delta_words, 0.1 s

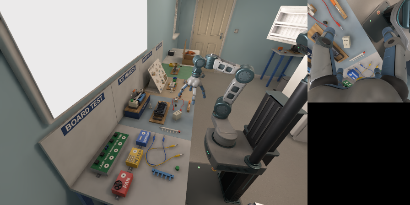R 299 556 905, 0 100 0, -11 0 -99, 160, tips 0 -93 158, 93 0 158, 0 93 158, -93 0 158. Base. Camera 824, 1 57 82, 100 -2 0

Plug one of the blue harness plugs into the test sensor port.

R left 10 down 12 near 8 close 10t500512500i488500500m500488500r512500500 B500500500
